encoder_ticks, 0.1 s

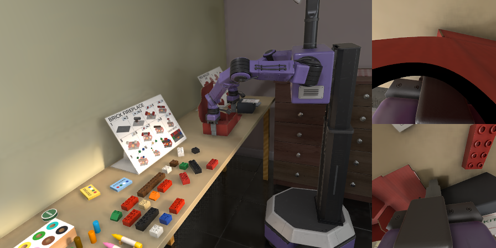R joints 86 55 70 98 -73 -80 88, 494 -275 12, 0 0 -100, -36 -93 0, 0. L joints 102 19 47 83 -54 -63 64, 539 119 16, 1 0 -100, -11 -99 0, 13. Torso joints 739. Base. Camera 167 1484 624, 35 -87 -36, -94 -33 -10
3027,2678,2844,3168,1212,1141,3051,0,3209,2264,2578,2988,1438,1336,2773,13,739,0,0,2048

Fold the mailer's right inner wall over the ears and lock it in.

3024,2672,2843,3157,1213,1144,3046,0,3194,2260,2579,2971,1442,1336,2762,3,739,0,0,2048
